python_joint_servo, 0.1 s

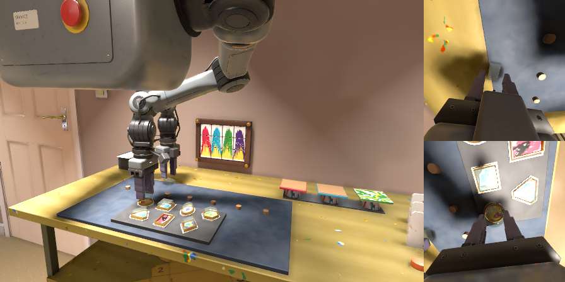R joints 74 -12 -113 91 -70 -16 103, 271 107 62, 0 0 -100, -100 0 0, 39. L joints 86 20 -124 84 -54 0 48, 489 143 53, 0 -1 -100, -95 30 0, 40. Torso joints 664. Base. Camera -350 -341 387, 92 33 -20, 34 -94 2
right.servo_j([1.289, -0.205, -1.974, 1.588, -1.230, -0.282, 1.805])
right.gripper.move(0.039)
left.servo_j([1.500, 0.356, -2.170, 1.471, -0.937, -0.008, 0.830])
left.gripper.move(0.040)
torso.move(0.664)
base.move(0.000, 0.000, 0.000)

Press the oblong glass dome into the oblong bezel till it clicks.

right.servo_j([1.285, -0.211, -2.001, 1.573, -1.201, -0.280, 1.795])
right.gripper.move(0.000)
left.servo_j([1.444, 0.349, -2.141, 1.418, -0.942, -0.030, 0.783])
torso.move(0.665)
